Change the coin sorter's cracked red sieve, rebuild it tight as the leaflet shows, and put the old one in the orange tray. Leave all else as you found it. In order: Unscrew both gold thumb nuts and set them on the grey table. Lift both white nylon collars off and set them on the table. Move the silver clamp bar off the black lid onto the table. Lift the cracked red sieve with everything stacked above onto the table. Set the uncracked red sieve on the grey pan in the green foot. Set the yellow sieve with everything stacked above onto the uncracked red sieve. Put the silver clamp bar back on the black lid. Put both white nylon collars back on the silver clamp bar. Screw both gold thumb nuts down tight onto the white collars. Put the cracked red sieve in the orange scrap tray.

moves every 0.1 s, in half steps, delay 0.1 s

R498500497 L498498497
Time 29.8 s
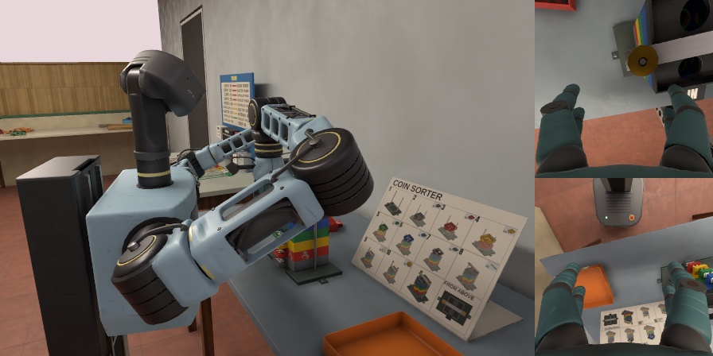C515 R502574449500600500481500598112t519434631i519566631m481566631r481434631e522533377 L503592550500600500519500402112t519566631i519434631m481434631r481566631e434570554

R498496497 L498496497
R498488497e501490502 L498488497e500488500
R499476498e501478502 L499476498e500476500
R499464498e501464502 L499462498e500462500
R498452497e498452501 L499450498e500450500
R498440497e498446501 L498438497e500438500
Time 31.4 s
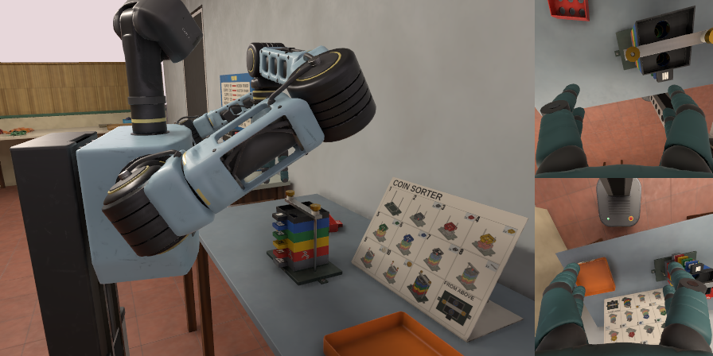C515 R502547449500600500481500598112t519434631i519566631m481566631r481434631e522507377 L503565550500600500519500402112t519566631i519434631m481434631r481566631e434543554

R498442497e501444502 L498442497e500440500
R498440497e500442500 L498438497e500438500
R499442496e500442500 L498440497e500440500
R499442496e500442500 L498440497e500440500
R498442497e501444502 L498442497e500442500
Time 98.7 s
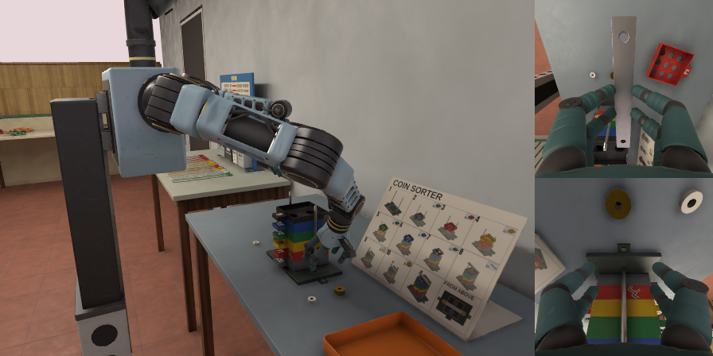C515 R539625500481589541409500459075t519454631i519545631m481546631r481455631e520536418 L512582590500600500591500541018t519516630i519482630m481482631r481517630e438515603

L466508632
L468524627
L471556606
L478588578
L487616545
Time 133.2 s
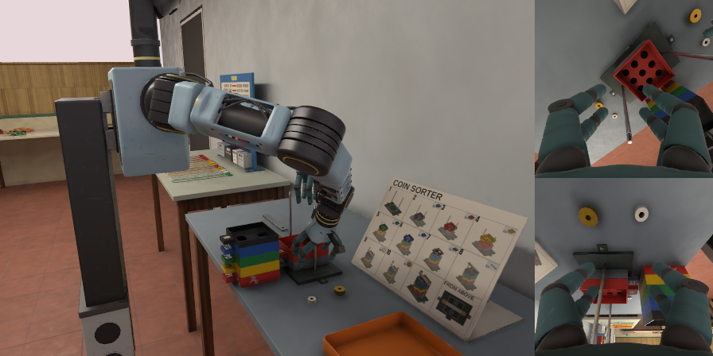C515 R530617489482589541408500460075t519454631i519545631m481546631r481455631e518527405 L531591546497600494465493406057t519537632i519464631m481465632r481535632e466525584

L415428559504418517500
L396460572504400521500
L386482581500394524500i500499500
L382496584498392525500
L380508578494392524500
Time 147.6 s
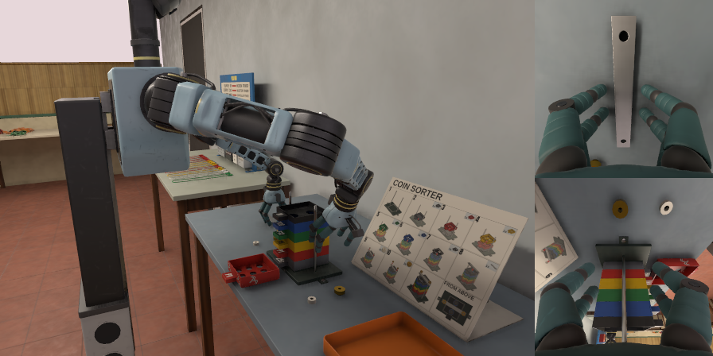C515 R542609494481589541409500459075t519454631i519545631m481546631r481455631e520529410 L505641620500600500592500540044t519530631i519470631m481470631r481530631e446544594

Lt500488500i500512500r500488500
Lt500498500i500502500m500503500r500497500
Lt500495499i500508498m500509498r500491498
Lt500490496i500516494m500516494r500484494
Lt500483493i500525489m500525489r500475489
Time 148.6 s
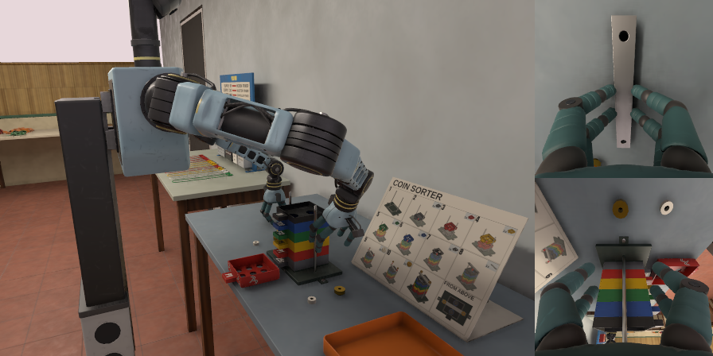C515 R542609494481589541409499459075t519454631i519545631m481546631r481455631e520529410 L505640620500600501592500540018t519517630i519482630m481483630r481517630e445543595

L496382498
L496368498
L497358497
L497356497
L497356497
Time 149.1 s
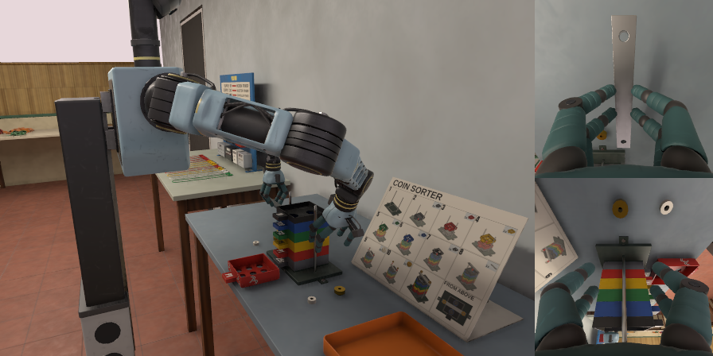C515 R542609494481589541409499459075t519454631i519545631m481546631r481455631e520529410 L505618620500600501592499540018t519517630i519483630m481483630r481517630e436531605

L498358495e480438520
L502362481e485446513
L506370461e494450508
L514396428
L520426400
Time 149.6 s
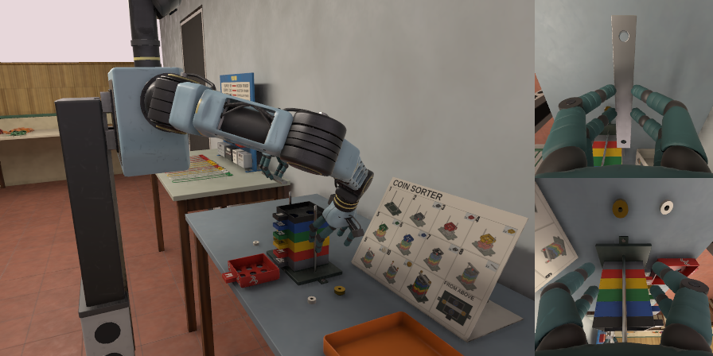C515 R542609494481589541409499459075t519454631i519545631m481546631r481455631e520529410 L506591618500600501592499540018t519517630i519483630m481483630r481517630e430520610

L526458376
L530480367
L531492361
L531496361
L529498360
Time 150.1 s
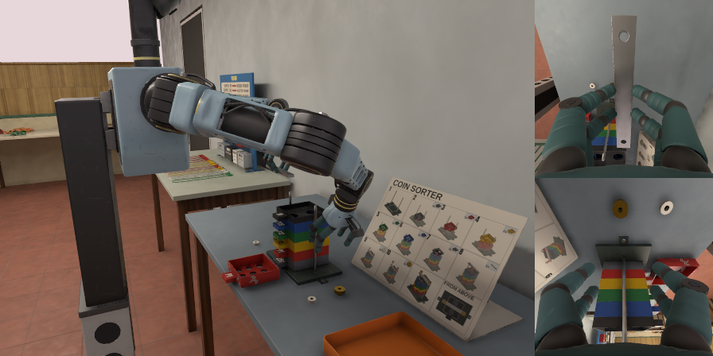C515 R542609494481589541409499459075t519454631i519545631m481546631r481455631e520529410 L511581595500600501592500540018t519517630i519482630m481483630r481517630e436517608

L529498360
L528498362
L530498362e577500449
L530498362
L530498362
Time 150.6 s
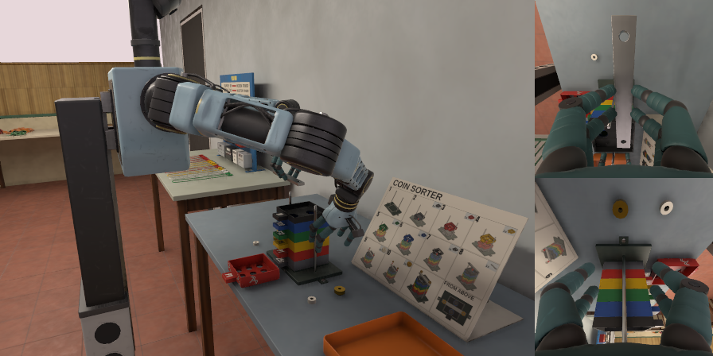C515 R542609494481589541409499459075t519454631i519545631m481546631r481455631e520529410 L518581567499600501592500540018t519517630i519482630m481483630r481517630e450518601

L527500363
L527500365
L524504375
L522506391
L513514425
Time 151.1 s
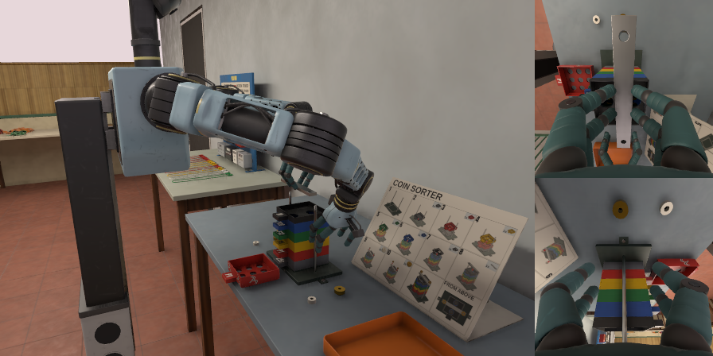C515 R542609494481589541409499459075t519454631i519545631m481546631r481455631e520529410 L524582540499600501592500540018t519517630i519482630m481483630r481517630e464519587

L505518459
L500514485
hold
hold
hold
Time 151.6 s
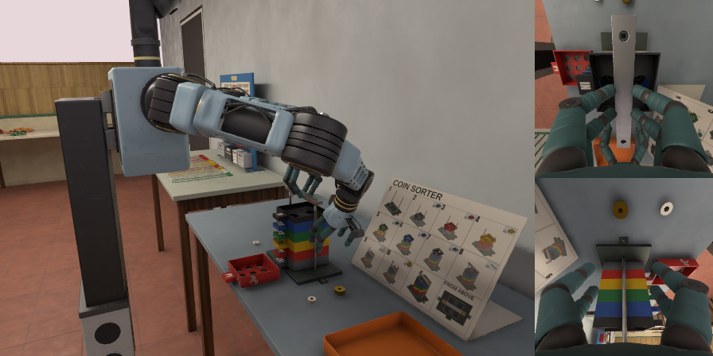C515 R542609494481589541409499459075t519454631i519545631m481546631r481455631e520529410 L526585530499600501592500540018t519517630i519482630m481483630r481517630e469521580

hold
hold
hold
L495498502
L494498504
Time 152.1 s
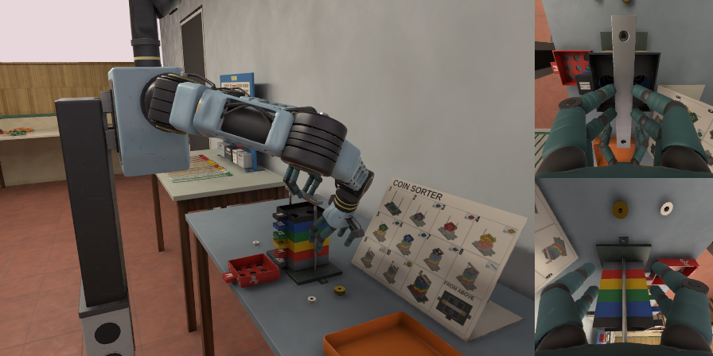C515 R542609494481589541409499459075t519454631i519545631m481546631r481455631e520529410 L526585530500600501592500540018t519517630i519482630m481483630r481517630e469521580

hold
hold
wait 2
L497506501
L497514503
L497520503
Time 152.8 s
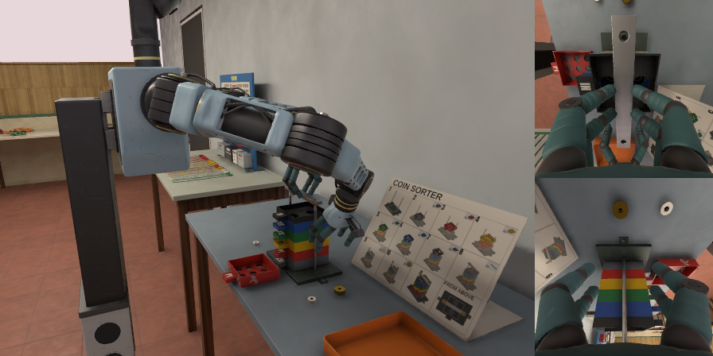C515 R542609494481589541409499459075t519454631i519545631m481546631r481455631e520529410 L526585530500600501592500540018t519517630i519482630m481483630r481517630e469521580

L497522503
L497522501500500500500
L497524501
L497524501
L496526500
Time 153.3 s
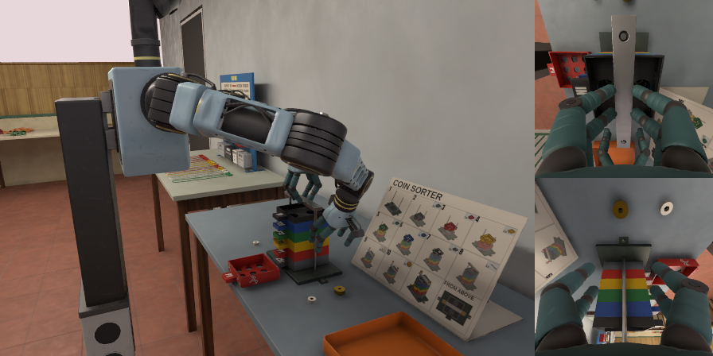C515 R542609494481589541409499459075t519454631i519545631m481546631r481455631e520529410 L526590530499600501592500540018t519517630i519482630m481483630r481517630e469523579

L496526500i500523489
L496528500t500490497i500518493m500516494r500484494
L497520501t500502501i500500501m500505498r500494498
L499514502500498500500t500506502i500493502m500498500r500501500
Lt500508502i500490502m500491502r500508502
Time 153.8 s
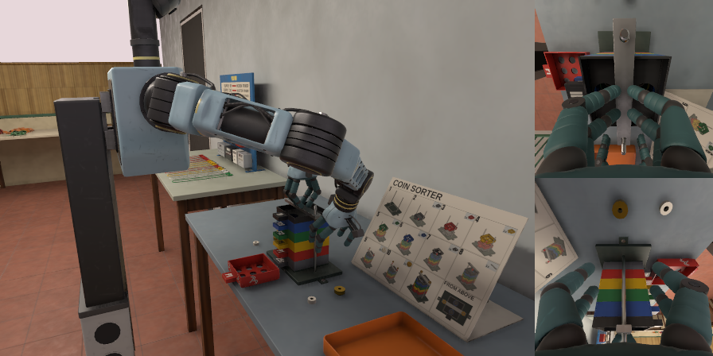C515 R542609494481589541409500459075t519454631i519545631m481546631r481455631e520529410 L526594530499600501592500540007t519512628i519489628m481489628r481512628e469525579

Lt500510502i500488502m500489502r500511502
Lt500514502i500484502m500485502r500515502
Lt500511501i500488502m500486502r500517503
Lt500506501i500494501m500491501
Lt500501501m500498501r500503501
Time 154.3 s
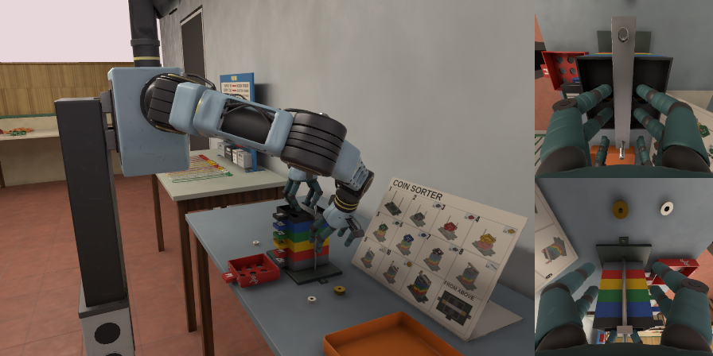C515 R542609494481589541409499459075t519454631i519545631m481546631r481455631e520529410 L526596531499600501591500541035t519526631i519474630m481475630r481525630e469526578

L494496499t500499500i500501500r500499500
Lm500502500r500498500
L494498499
hold
L496498500
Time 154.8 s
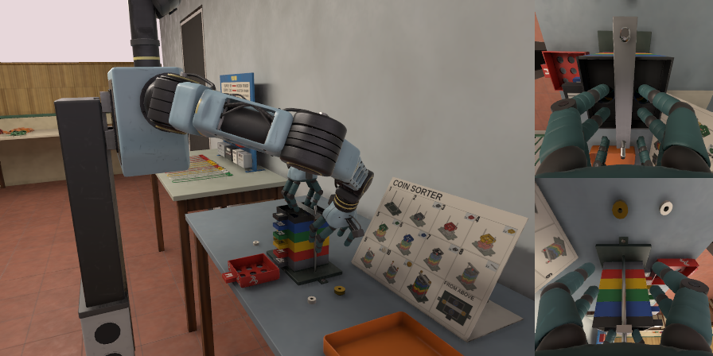C515 R542609494481589541409500459075t519454631i519545631m481546631r481455631e520529410 L526595530499600501591500541038t519527631i519473631m481472631r481528631e469525579

hold
hold
R484514491495500498500t500512500i500489500m500488500r500512500 L496468500
R472534479487500494500 L491438505
R454556465482502492500t500512500i500489500m500488500r500511500 L474416524
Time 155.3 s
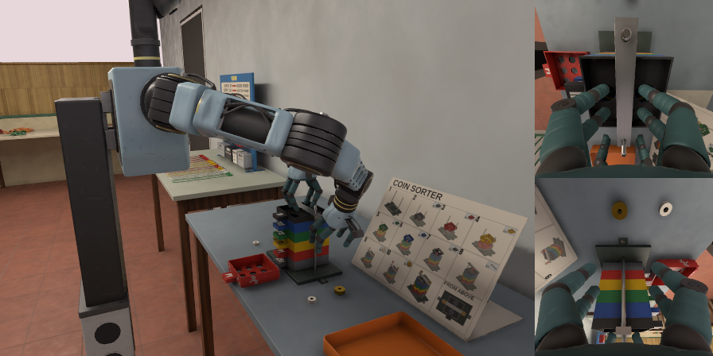C515 R541610493481590540409499459065t519460631i519541631m481542631r481459631e520529410 L526593530499600501591500541038t519527631i519473631m481473631r481528631e469525579

R445570456481502489500t500510500i500488500m500488500r500511500 L451416546
R439578451479502488500t500505500i500495500m500495500r500505500e495510496 L426436568
R436580452479500488500t500505500i500495500m500495500r500505500e497512501 L408460584
R441572456478500490500t500504499i500494499m500494499r500506499 L397482595496500500500
R451560463480500491500t500512497i500481495m500482495r500518495 L394496597494500499500
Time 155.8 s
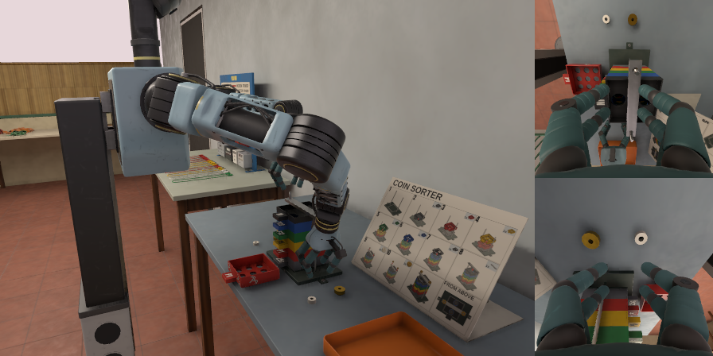C515 R531625484488596527409500460042t519472631i519530631m481530631r481471631e518530408 L514580541500600501591499541038t519527631i519473631m481473631r481528631e461518591

R467540475t500504499i500493499m500494499r500507499 L394506597490500498500
Rt500497501i500502501m500502501r500497501 L397520595490500498500
Ri500508502m500508502 L406546585490500498500
L421576570490500498500e394518537
Rt500499500 L444606548490500498500e428526519
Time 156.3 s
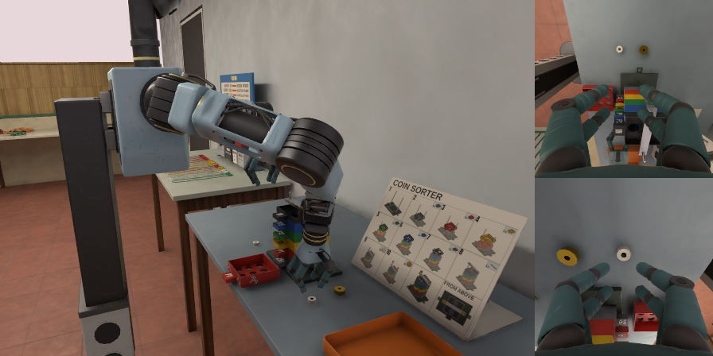C515 R526632480491598520408500460036t519473631i519525631m481525631r481475631e518532409 L495584559503600494591499541038t519527631i519473631m481473631r481528631e435519608

Rr500499500 L467624529490502498500
L484634512491502496500
L491638505491500496500
L496640500492500494500
L496636500490500493500
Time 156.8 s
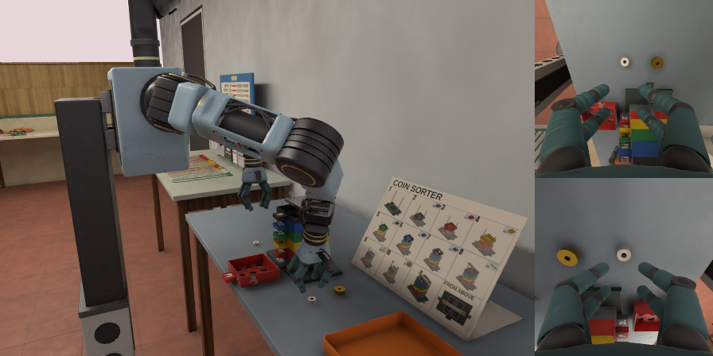C515 R526632480491598520408500460037t519473631i519527631m481527631r481473631e518532409 L490609564505599487592501540038t519527631i519473631m481473631r481528631e426526610

L496622498490500493500
L496600498492500494500
L498568499493500495500
L498540499
hold
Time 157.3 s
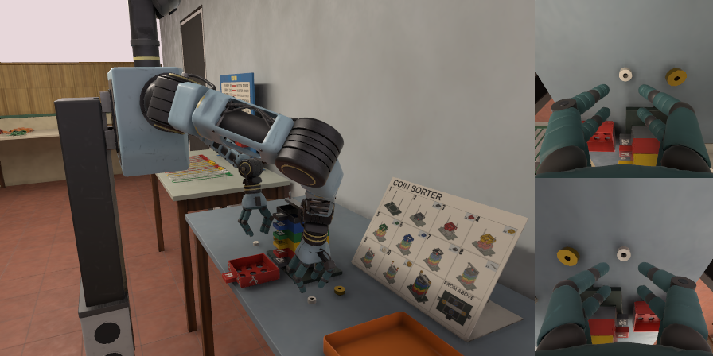C515 R526632480491598520408500460037t519473631i519527631m481527631r481473631e518532409 L489630564507598481592501540038t519527631i519473631m481473631r481528631e428536607

hold
hold
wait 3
L503500499
hold
hold
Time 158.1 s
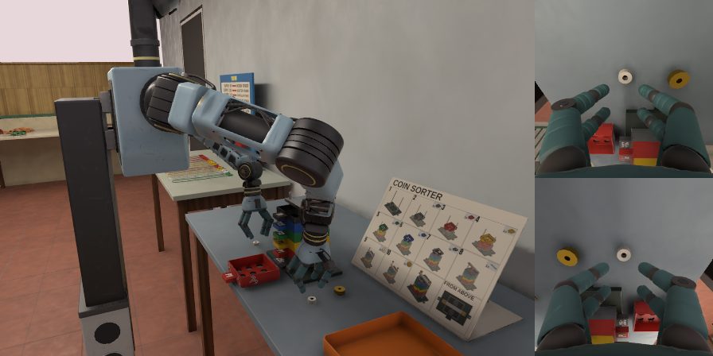C515 R526632480491598520408500460037t519473631i519527631m481527631r481473631e518532409 L489632564508598481592500540038t519527631i519473631m481473631r481528631e428537606

L500500500
hold
L498500499
hold
R498506499 L498504499
R496520498498500499500 L497518501e511504496
R496532498 L497530501
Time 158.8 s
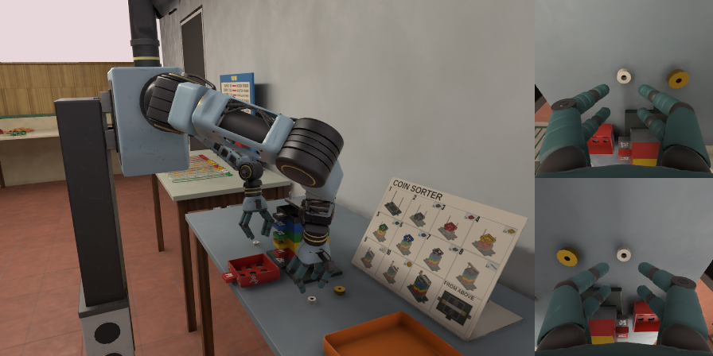C515 R526632480491598520408500460037t519473631i519527631m481527631r481473631e518532409 L490632564508598480592500540038t519527631i519473631m481473631r481528631e428537606

R496536498 L497536501501500498500
R498534499 L498532499
R498528499 L498528499
R498522499 L498522499
R498512499
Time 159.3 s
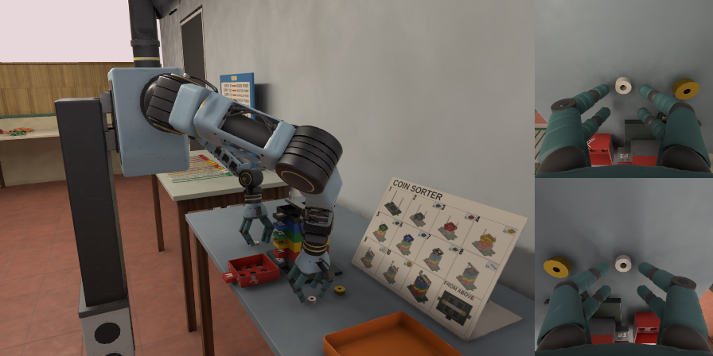C515 R526639480491598519408500460037t519473631i519527631m481527631r481473631e518536412 L490639564508598481592500540038t519527631i519473631m481473631r481528631e430540604

hold
hold
Rt500503500i500497500m500497500r500504500 L498502499500498500500t500497500i500503500m500503500r500497500
Rt500512500i500488500m500489500r500512500 Lt500489500i500511500m500512500r500488500
R498502499500498500500m500489500r500512500
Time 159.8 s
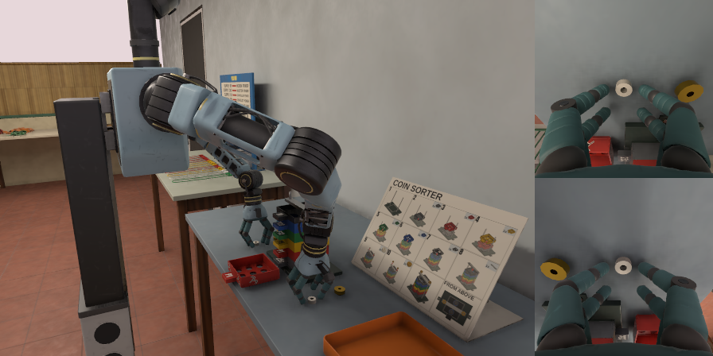C515 R526640480492598519408500460036t519474631i519526631m481526631r481475631e518537412 L490640564509598481592500540036t519526631i519474631m481474631r481526631e431541604

Rt500503500i500497500m500497500r500502500 L498502499500498500500t500490500i500511500m500510500r500489500
Rt500504499i500492498m500493498r500508498 Lt500497499i500505499m500505499r500495499
Rt500507497i500488496m500488496r500512495 L500502500500500500500t500494498i500510497m500509497r500492497
Rt500509497i500485495m500486495r500515494 Lt500492497i500513495m500511495r500489495
R498500499i500488496m500490497r500511496 L500500500r500491496
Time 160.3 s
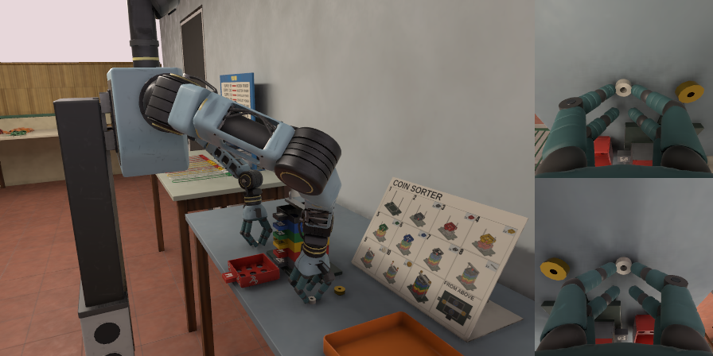C515 R526640480492598519409500459016t519484630i519516630m481512629r481489629e518537413 L490640564508598481591500541018t519516630i519482631m481488630r481513630e431541604

R498488499r500505498 L497488501t500492498i500513496m500507498r500493498
R498472499 L497472501i500513496
R498442499t500506498i500490497m500499500r500501500 L498442499t500494498i500511497m500501500r500499500
R498414499501502498500t500503499i500494498m500503501r500497501 L497414497t500496499i500507498m500497501r500503501
R496388498t500503500i500495499r500496502e499446462 L496388498t500497499i500506498m500496501r500504501
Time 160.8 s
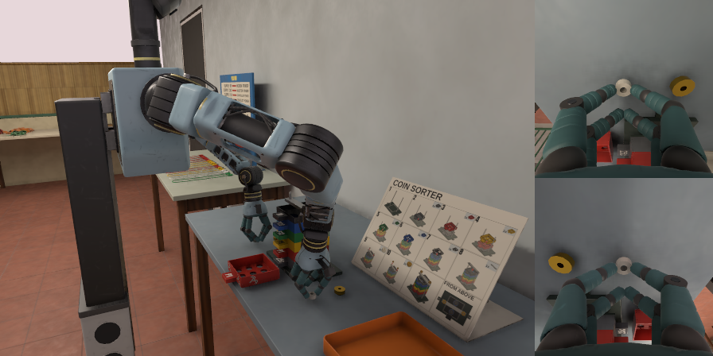C515 R526635480492598519409500459016t519484630i519516630m481508628r481494627e518535411 L490635564509598481591500541017t519516631i519483631m481493628r481507628e430539605

R496372498t500504499i500493498m500502501r500498501e496440459 L498374499t500496499i500508498m500498501r500502501
R496364498t500505499i500492498m500499500r500501500e494438460 L498364499t500495498i500509497m500501500r500499500
R497362501t500506498i500490497m500497499r500503499 L498362499t500494498i500511496m500503499r500497499
R497360501t500507497i500489496m500496498r500504498 L499362497t500493497i500512495m500504498r500496498
R497362503t500508497i500488495m500496498r500505498 L502362496t500492497i500513495m500505498r500495498
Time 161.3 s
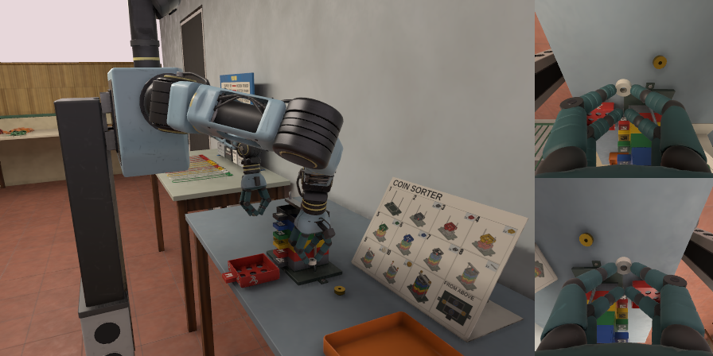C515 R526609480493598519408501460016t519484631i519516631m481508628r481493628e517524402 L490609564509598481591499541017t519516631i519483631m481492628r481508628e423529610

R500364515 L511366490e499454508
R503372534t500507498r500503499 L524372480m500503499r500497499e523456502
R509392565 L551392463
R514418593 L575416448
R521450616 L596448435
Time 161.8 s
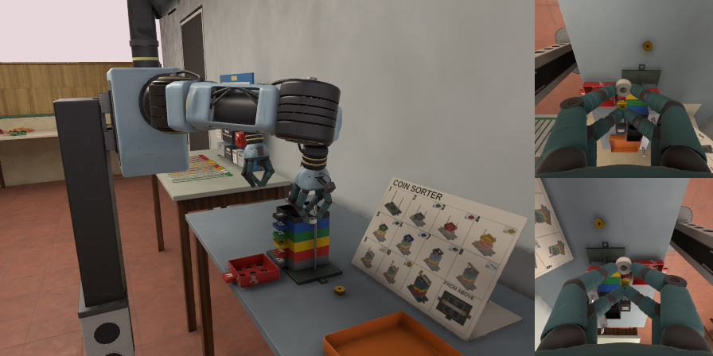C515 R527584486493598519408501460016t519484630i519516630m481508628r481494628e517515400 L495584561509598481591499541016t519515630i519483631m481493628r481507628e424520611

R522474628t500505499i500493498m500501501r500499501e549488622 L606472429t500495498i500509497m500499500r500501500
R521490627t500504499i500494498m500502501r500498501 L604490428t500496499i500507498m500498501r500502501
R516498617t500505498i500493497m500501500r500499500 L593498432i500509497m500499500r500501500
R510506587t500506498i500491497m500499499r500501499 L569506447t500494498i500510496m500501499r500499499
R505510557t500507498i500489496m500497499r500503499 L544510465t500493498i500512496m500503499r500497499
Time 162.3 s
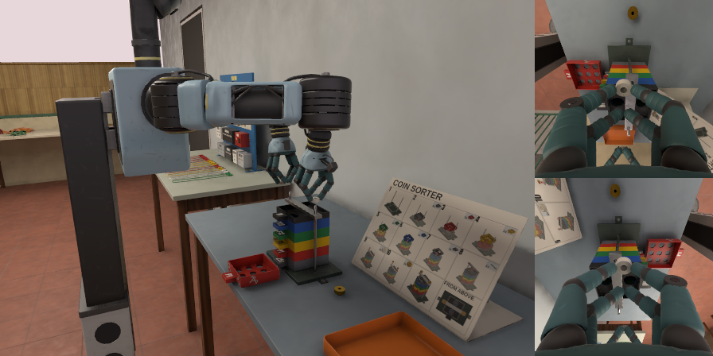C515 R532580510492598518409500460016t519484631i519516631m481509628r481493628e526513423 L515580548507598481591501540017t519516631i519483631m481492628r481508628e446519603

R501510529t500507497i500488495m500496498r500504498 L521510481t500492497i500513495m500504498r500496498
hold
Rt500505498i500492497m500501500r500499500 Lt500495498i500508497m500499500r500501500
Rt500502500i500496499m500504502r500496502 Lt500497500i500505499m500496502r500504502
hold
